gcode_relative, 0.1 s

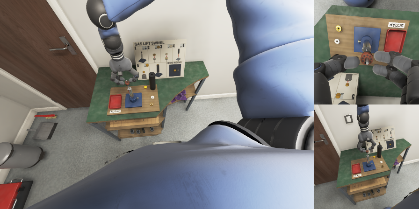R 602 42 237, 0 0 -100, 17 99 0, 26, tips 0 -25 158, 15 24 160, -15 24 161. Base. Camera 120 -21 763, 46 -13 -88, -26 -96 0

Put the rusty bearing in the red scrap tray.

G91 G1 X0.0 Y0.0 Z0.0 A0.0 B0.0 C0.0 S26.6
